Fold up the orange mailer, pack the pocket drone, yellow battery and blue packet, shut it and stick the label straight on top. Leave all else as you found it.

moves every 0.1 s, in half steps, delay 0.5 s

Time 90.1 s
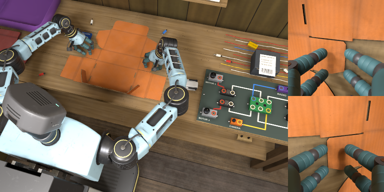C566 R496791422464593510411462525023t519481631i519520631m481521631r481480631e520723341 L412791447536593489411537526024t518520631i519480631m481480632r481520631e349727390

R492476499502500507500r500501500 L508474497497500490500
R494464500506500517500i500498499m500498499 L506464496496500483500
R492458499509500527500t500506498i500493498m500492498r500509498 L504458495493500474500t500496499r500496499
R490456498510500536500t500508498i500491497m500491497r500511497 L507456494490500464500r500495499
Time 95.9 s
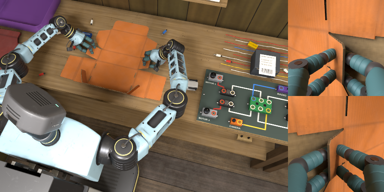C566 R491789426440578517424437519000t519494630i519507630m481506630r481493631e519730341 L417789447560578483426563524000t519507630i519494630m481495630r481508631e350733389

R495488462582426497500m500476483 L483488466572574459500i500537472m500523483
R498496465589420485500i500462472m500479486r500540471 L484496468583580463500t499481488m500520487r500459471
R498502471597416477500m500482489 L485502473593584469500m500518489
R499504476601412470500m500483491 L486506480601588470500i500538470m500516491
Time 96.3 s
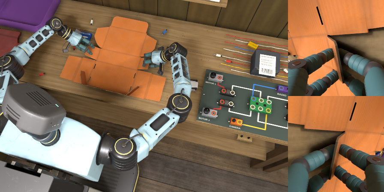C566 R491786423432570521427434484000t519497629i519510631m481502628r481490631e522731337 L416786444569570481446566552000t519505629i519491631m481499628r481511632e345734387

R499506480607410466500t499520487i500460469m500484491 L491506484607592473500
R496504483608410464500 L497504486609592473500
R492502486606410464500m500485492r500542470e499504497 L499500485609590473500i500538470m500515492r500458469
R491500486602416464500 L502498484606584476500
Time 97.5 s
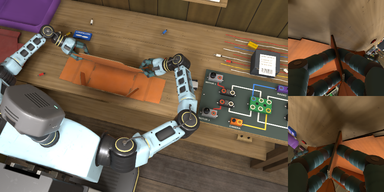C566 R488783411423560522528563427000t519494630i519507630m481499626r481487632e529739324 L412783433577560478563438547000t519507630i519494630m481502626r481514632e333743380

R502514505498496499500 L501512503498504499500
R505512510481510499500 L501510509486492509500m500511494r500455466
R509510516464524499500 L502508516469478518500
R510510519449538500500 L502508518457464528500
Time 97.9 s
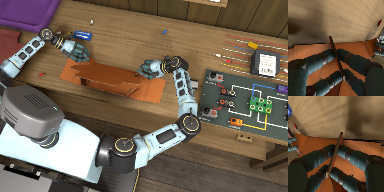C566 R486783409425561523549576457000t519495630i519507629m481496626r481484633e530740321 L412783430576562480564424511000t519506629i519493629m481504627r481516633e330744378

R507508516440548500500 L502506516449452532500
R505508515434556498500 L502506516446446535500
R505506515432562498500i500467476r500539474 L501506513445440537500t499480488m500518490r500458467
R504504517427570494500r500537476 L502506516446432541500i500536473m500523486r500460467
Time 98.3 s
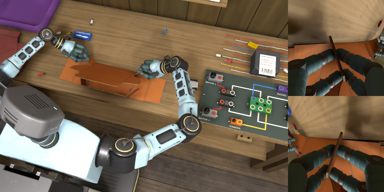C566 R487783410426563523546572449000t519494630i519507629m481496625r481485633e530739322 L412783431575564480567428519000t519506629i519493629m481503627r481515633e330743378

R505502515423580490500i500466475m500471480r500533479 L502504516443422549500m500528482r500463469
R505500515421584487500m500468477r500529482 L503502514441418548500m500532479r500466472
R506500513423584490500t500524485i500466475m500465474r500525485 L503500514442418546500m500535476r500470476
R504498512429572496500m500463472r500522488 L504496512442430540500i500537471r500473480
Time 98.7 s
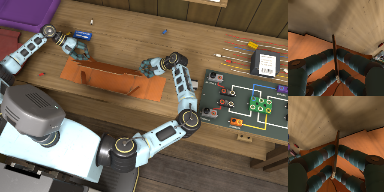C566 R488784411431569520530553421000t519494630i519507630m481502626r481489631e530737324 L412783434569570480568448552000t519505629i519493630m481496630r481509630e332741380

R503496510436556499500i500466474r500520490 L503494510447444533500m500536476r500475482
R502498507455536500500 L502496505464466522500
Ri500466473m500462471r500520490 L501498503482482514500m500537475r500476483
Li500537469m500538475r500476484
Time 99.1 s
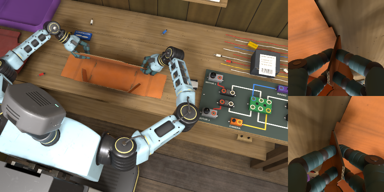C566 R489785414440579516492514401000t518494630i519507631m481509630r481497627e528733328 L413785436558579481545488588000t518505629i519493631m481490633r481500625e336737383

Rm500462470r500519491
L501500498504500506500r500477485
L501500498505500508500
R499502497i500465472m500462469r500519492 Lm500538473r500477486
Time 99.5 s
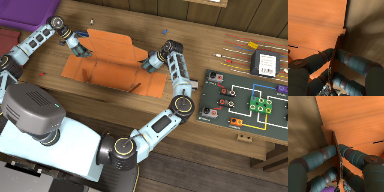C566 R490784416442581507463481409000t518495630i519507631m481508630r481497628e523731336 L413784438552581473517521596000t518505629i519493631m481489633r481500624e344734387

hold
Li500538468r500478486
hold
Ri500465471m500463468 Lr500478487
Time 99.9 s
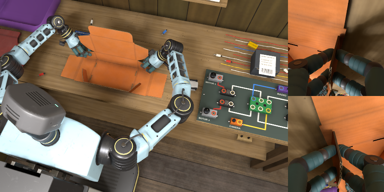C566 R490784416442581507461480410000t518495630i519507631m481508630r481496628e523731336 L413784438552581474516521596000t518505629i519493631m481489633r481500625e344734387

hold
R497500492494516493500 L499498491503482510500
R492496482487544489500m500463468r499522489 L501494481500456517500e449490487
R483494472485572483500 L503492469501428524500e425486478
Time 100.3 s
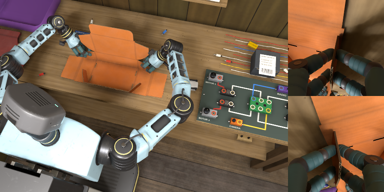C566 R490784416442582507461480410000t518495630i519507631m481507629r481494630e523731336 L413784438551582474515521597000t518505629i519493631m481490633r481501625e344734387

R472492466487590478500m500463467r499524488e550466442 L506490457503410527500e422478474
R466492466488598482500e538462452 L512490453501402524500t501480488i500538467m500539471e437474480
R460494470485596490500t501523486m500464466r499525487 L517490455495402518500m499538472r499474484e462478488
R457496477485596499500 L526492461489404511500e484482496
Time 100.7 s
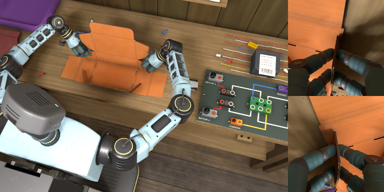C566 R490784416444582508457479412000t519494630i519507631m481506629r481493631e524730335 L413784438551583477510521597000t518505629i519493631m481490632r481502626e343734387

R457498483485594505500 L530494467487406506500
R457500490491592507500 L533496470489408500500
R459500495495590509500 L535498475494412500500
R462502498498582506500 L536498479497418497500i499537468r499474484
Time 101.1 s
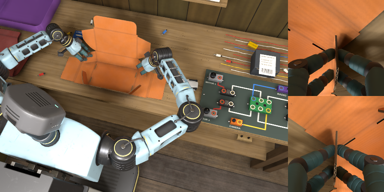C566 R486782412462589526418481446000t519494630i519506630m481504628r481492631e531726326 L414783432545589502459519589000t518506630i519494631m481492631r481505628e331731383

R464502503500576504500 L535498486499424497500
R470504506501564503500 L530500490501436498500m499538470r499475485
R470502506503552503500e470556527 L524500494503446499500
R481502504503536503500e475584510 L517500496503462499500t500481489m499539470r499476486e526518506
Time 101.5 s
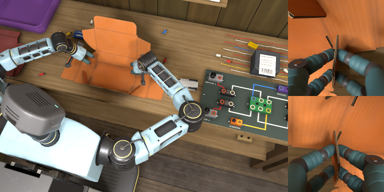C566 R480781410478591536403478497000t519494630i519506630m481505629r481492631e532722325 L418782427537591519419521555000t519506629i519494630m481492632r481504628e329728383

R489502500501522503500e483576500
R497502497501506503500 L501498496499500497500
R501504496500496504500 L492500499498520499500
R504504495500486504500 L483500500496538499500i499537468r499477487
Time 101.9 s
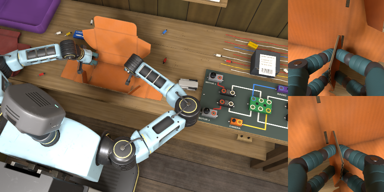C566 R475782411496591542411478539000t519494630i519507631m481506629r481492631e528724332 L424782425525591533403522514000t519505629i519493631m481492632r481503628e336730386

R507506494499482504500 L478500502496552499500
R506506496499484504500 L480498503496546499500
L488498504498530499500
Rt500522487i499464470
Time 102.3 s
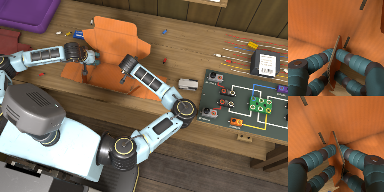C566 R474782412499590543414477547000t519494630i519507631m481506629r481492631e526732332 L425782425523591536403522507000t518506629i519493631m481492632r481503628e338731386

L498500499t501481490i499537467m499539468r499477487
R499506497
hold
hold
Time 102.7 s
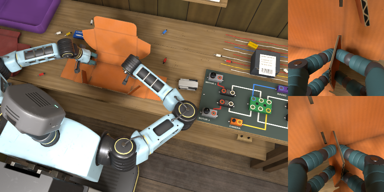C566 R475782411495590542411477539000t519495629i519507631m481506629r481492631e527733330 L421781426532591527408523532000t518506629i519493631m481492632r481504628e332731384

Li499537467m499539468r499478488
L502502501
hold
Li499537467m499540467r499478488
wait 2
L498504495492506510500t500487493i499529479m499530479r499484492
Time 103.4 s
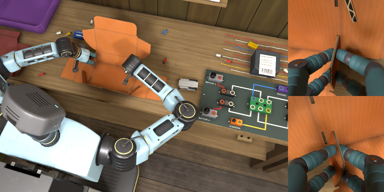C566 R475782411495590542411477539000t519495629i519507631m481506629r481492631e528733330 L421781426533591526409523534000t519506629i519493631m481492632r481504628e332731384

Rt500521488i499464469 L497506492486510520500t500496498i500510495m500510495r500495498
L494510489480514529500t500501500i500499500m500499500r500501500
L494512487478516534500t500503500i500497500m500497500r500503500
L492514486479518537500t500505500i500494500m500494500r500505500
L493512484479518537500t500519501i500482499m500482499r500519501
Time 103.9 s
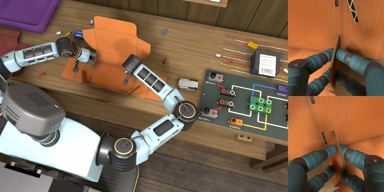C566 R475782411495591542411477539000t519494629i519507631m481506629r481493631e528733330 L421782426532591526409523534000t519506629i519493631m481492632r481504628e332731384

L490510481483516532500i500484500m500485499r500520502
L492510477486512525500t500512501i500489500m500490499r500513502
L490510475492508514500i500496500
L490510470
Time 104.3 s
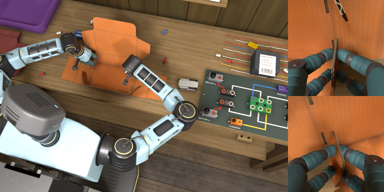C566 R475782411495590542411477539000t519494630i519507631m481506629r481493631e528733330 L420783424519597514409512539002t519509629i519490631m481489632r481507629e337730386

L491510469499504504500t500499500
R498506499499498502500 L492508471
L495506481
Lm500501500
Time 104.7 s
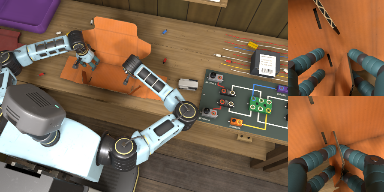C566 R475782411495590542411477539000t519494629i519507631m481506629r481493631e528733330 L418785421503600504412501547035t519526631i519475631m481475631r481525631e345728389

Rt500521489i499463468
L499500497
hold
hold
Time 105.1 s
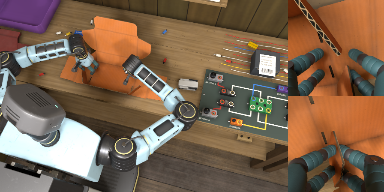C566 R475782411495590542411477539000t519494629i519507631m481506629r481493631e528733330 L416787416501600503413499549035t519526631i519475631m481474631r481525631e344729388

L501498498501488498500t500496500i500505500m500505500r500495500
L502496494501474498500
L507494492501466498500t500496500i500505500m500505500r500495500
L514496491500464500500t500496500i500505500m500505500r500494500
L519498490498474499500t500496500i500505500m500505500r500494500
L521500491498484499500t500496500i500505500m500505500r500494499
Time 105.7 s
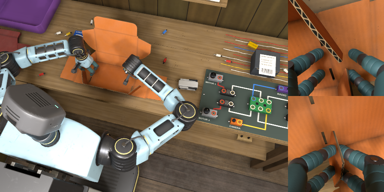C566 R475782411495590542411477539000t519494630i519507631m481506629r481492631e528733330 L416787416501600503412499548034t519525631i519475631m481475631r481525631e344729388

L514500492500492500500t500496500i500505500m500505500r500500499
L508500497t500496500i500505500m500505500r500501500
Rt501520489i499463467 Lt500495500i500505500m500505500
Lt500495500i500505500m500505500
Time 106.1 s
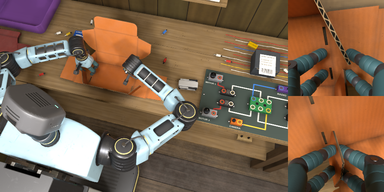C566 R475782411495590542411477539000t519494630i519507631m481506629r481492631e528733330 L418787414501600503405500532023t519520631i519481631m481481631r481520631e345730388

Lt500495500i500505500m500505500
Lt500495500i500505500m500505500
Lt500495500i500505500m500505500
Lt500495500i500504500
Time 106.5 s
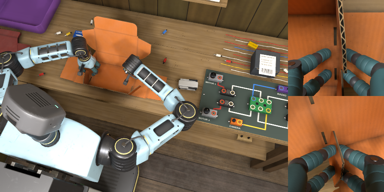C566 R475782411495590542411477539000t519494630i519507631m481506629r481492631e528733330 L420787413501600503404500527014t519516631i519486631m481486631r481518631e347730389

Lt500497498i500504498m500504498r500493498
Lt500494497i500510495m500508496r500487496
Lt500492495i500515492m500512493r500484494
Lt500491496m500509495r500489496
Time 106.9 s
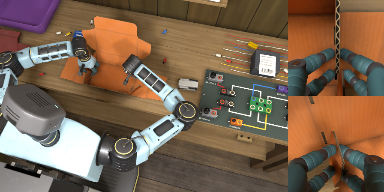C566 R475782411495590542411477539000t519494630i519507631m481506629r481492631e528733330 L420787414500600503404500527002t519510631i519492631m481492631r481519631e347730389

Lr500492497
hold
Rt500510495i499478486m500478485r500513494
Rt500501500i500501500m500499500r500499500
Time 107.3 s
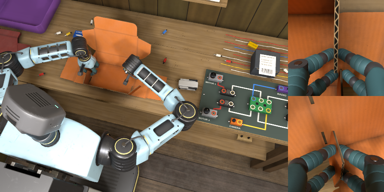C566 R475782411495590542411477539000t519494630i519507631m481506629r481492631e528733330 L420787414500600503404500527000t519508631i519493631m481498629r481513630e347730389

Rt500498500i500502500m500502500r500498500
Rt500496500i500503500m500504500r500496500
Rt500488500i500510499m500510500r500489500
Rt500474500i500524499m500524500r500475499
Rt500461499i500532500m500533501r500468500
Rt499450495i500536500m500538501r500464500
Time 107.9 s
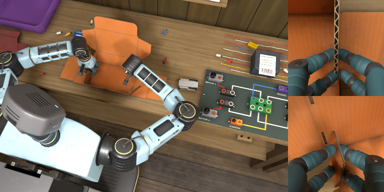C566 R475782411494590542411477539000t519494630i519509631m481508630r481491631e528733330 L420787414500600503404500527000t519508631i519494631m481498629r481513630e347730389

Rt499471499i500526500
Rt500492500
Rt500506502
Rt500506502
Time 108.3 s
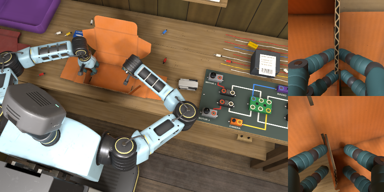C566 R475783411494591542411476538034t519474630i519524631m481523631r481475631e528733330 L420787414500600503404500527000t519508631i519494631m481498629r481513630e347730389

L499502497
L501506498
R500484489 L500512500
R502458477 L500514500
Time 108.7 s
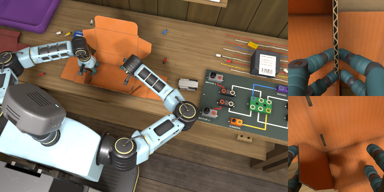C566 R475783411494591542411476538098t519440629i519554632m481554632r481446631e528733330 L420787414500600503404500527000t519508631i519494631m481498629r481513630e346730389

R509438465497488497500 L500516500
R518434453491470490500 L501518498e504502500
R528446451485448483500 L500520500e504502500
R532466450478432479500 L500522500
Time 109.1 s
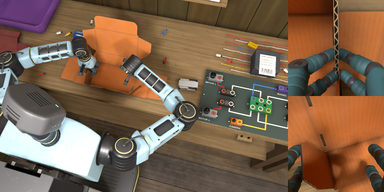C566 R475782411494591542411476538095t518444631i519555631m481555631r481445631e528733330 L420787414500600503404500527000t519508631i519494631m481498629r481513630e347730389

R535482453477422476500 L501522498
R536488456475418475500 L501522498
R537492461477416476500 L499518497
R536496469478414479500 L499514497
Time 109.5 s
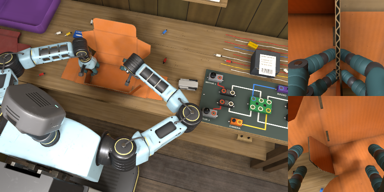C566 R476773405493592539407480530095t518444631i519555631m481555631r481445631e530730327 L420789414501600504404500527000t518508631i519494630m481499628r481513630e347731389

R536500479480414479500
R534502490481414482500
R533502493481414482500 Li500513494r500489495
R532502495483414483500
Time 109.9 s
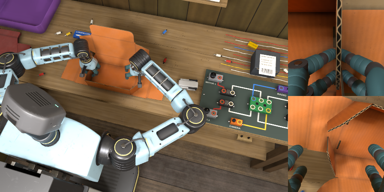C566 R482770397492597524401494489095t518444631i519555631m481555631r481445631e533725324 L420792414501600503404500527000t518508630i519494630m481499628r481514630e347731388

R531508497486414486500
R532516501493414491500
R526534504495426496500
R518558503499444497500
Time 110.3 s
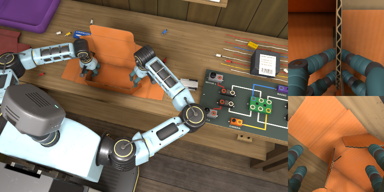C566 R488770393494599509418501443095t518444631i519555631m481555631r481445631e533723324 L420792414500600503404500527000t518508630i519494630m481499628r481514630e348731388

R502574505501466498500
R482576508501482498500
R459562512 L499514497501500498500
R440540518e473512537
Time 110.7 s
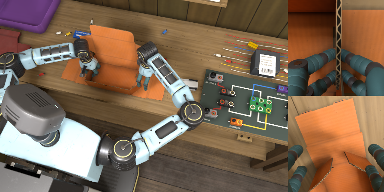C566 R494772393499600501454500411095t518444631i519555631m481555631r481445631e532723327 L420792414500600503404500527000t518508630i519494630m481499628r481513630e348731389

R429522518
R426508519
R428502520
R429500518
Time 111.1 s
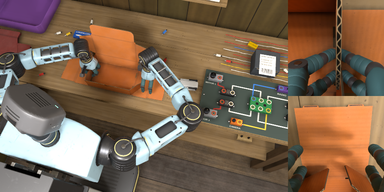C566 R494783394500600500473500404095t518444631i519555631m481555631r481445631e531726327 L420792414500600503404499527000t518508630i519494630m481499628r481513630e348731388

R431498518
R432498517
R436498516
R440500516m500502499
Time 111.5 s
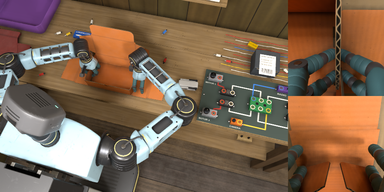C566 R483787397501600500474500404095t518444631i519555631m481555631r481445631e526728333 L420792414501600503404500526000t518508630i519494630m481499628r481513630e348731388

R454500512r500498500
Rm500503499
R489500502
R496500500r500498499
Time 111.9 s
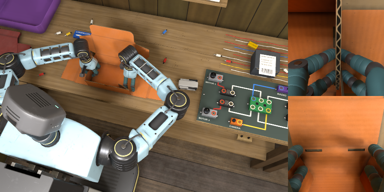C566 R472787400501600500474500404095t518444631i519555631m481554632r481446631e520729340 L420792414501600503404500527000t518508630i519494630m481499628r481513630e348731388

hold
hold
hold
hold
